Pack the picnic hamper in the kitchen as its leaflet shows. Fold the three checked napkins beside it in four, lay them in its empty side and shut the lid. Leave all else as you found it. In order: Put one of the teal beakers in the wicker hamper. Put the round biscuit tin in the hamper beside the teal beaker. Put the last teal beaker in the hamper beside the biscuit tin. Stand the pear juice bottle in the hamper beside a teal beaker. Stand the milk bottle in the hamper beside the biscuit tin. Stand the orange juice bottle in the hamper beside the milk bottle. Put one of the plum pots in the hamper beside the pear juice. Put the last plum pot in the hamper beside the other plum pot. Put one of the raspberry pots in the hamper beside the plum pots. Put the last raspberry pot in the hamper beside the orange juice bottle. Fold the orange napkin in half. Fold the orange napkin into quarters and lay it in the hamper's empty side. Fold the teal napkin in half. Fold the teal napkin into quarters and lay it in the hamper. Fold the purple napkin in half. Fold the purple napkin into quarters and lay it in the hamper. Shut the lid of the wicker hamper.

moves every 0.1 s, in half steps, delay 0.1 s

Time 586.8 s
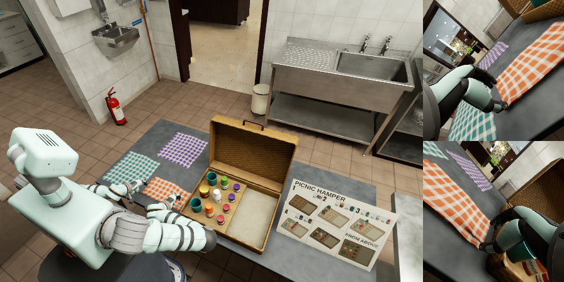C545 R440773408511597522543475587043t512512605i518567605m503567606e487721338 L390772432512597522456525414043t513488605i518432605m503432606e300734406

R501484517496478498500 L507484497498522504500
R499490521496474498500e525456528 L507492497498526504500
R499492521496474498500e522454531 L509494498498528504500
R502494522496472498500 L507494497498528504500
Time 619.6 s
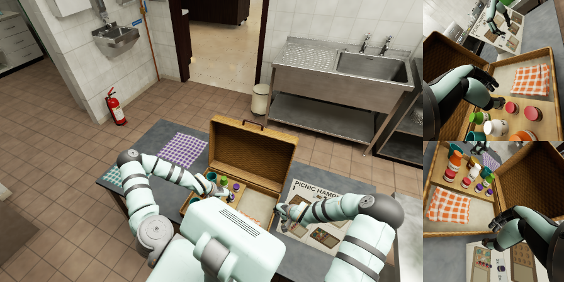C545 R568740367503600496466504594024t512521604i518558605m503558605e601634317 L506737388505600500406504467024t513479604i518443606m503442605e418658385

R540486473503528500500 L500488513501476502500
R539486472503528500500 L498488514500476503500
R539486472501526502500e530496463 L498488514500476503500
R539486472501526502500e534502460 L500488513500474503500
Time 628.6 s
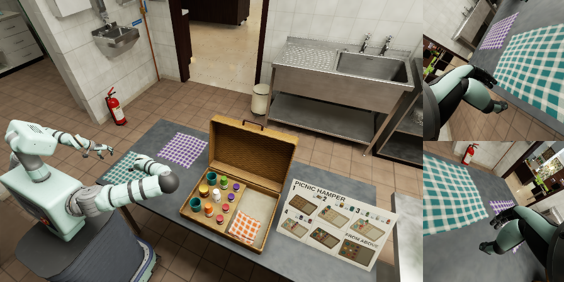C545 R400762459500600500497500600043t512511604i518567605m503568605e448691385 L323761486500600501418500443043t513489604i518433606m503433605e231705484

R475504543501474502500 L518506468500528500500
R475502543503474500500 L518504468499526498500
R475502543502474499500 L517504469497526500500
R475504543500476500500 L515504468498528501500
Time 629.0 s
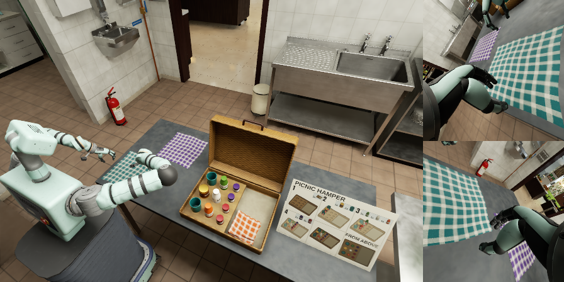C545 R394763469500600500477500597044t512511604i518567605m503568605e445692394 L328763479500600501408501462044t513489604i518433606m503433605e234707485

R474506541501476502500 L517504469500528500500
R475504543501474502500 L518506468500528500500
R475502543502474499500 L518504468500528500500
R475502543502474499500 L517504469500528500500
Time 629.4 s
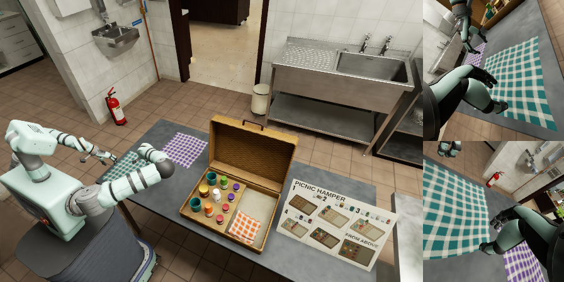C545 R389764478499600500461500592044t512511604i518567605m503568605e441692404 L331764474500600500402500480044t513489604i518433606m503433605e238708487

R475504543500474500500 L517506469499528498500
R474506541501474502500 L518506468499526498500
R472506539503474500500 L521506468500526500500
R473510537502474499500 L524510469498528501500
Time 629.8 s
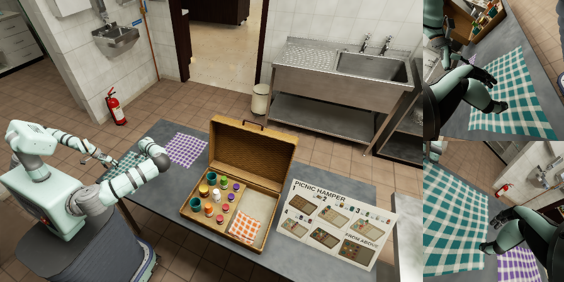C545 R383766488500600499443500582044t512511604i518567605m503568605e434695414 L335766467500600500400500502044t513489604i518433606m503433605e243710489

R472514532502474499500 L527514469498528501500
R471516528503472500500 L528516471500528500500
R470518526503472500500 L528518471500528500500
R472522522502478499500 L525522473500524500500
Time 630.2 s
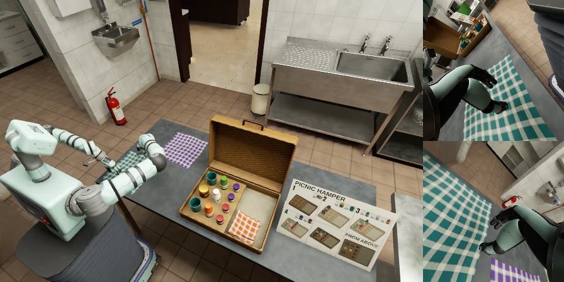C545 R376769497500600500425500567044t512511604i518567605m503568605e427704421 L341770460500600500403500526044t513489604i518433606m503433605e251713491

R478526517502482499500 L520524477500518500500
R485526510500488500500 L513526485500512500500
R492526503500494500500 L505526491
R497520500 L501522494502502499500
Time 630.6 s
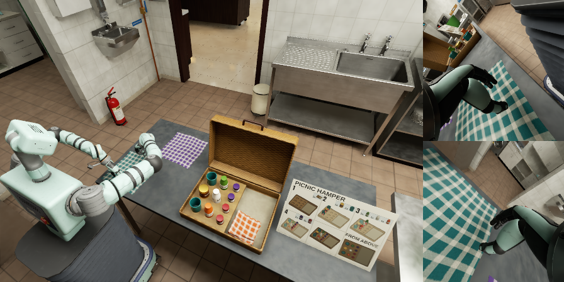C545 R372776501500600499417500555044t512511604i518567605m503568605e419712426 L346776455499600500408499540044t513489604i518433606m503433605e259717491

R498514497e494508502 L500514497
Re497502502 L500506497500500500500
hold
R502496499
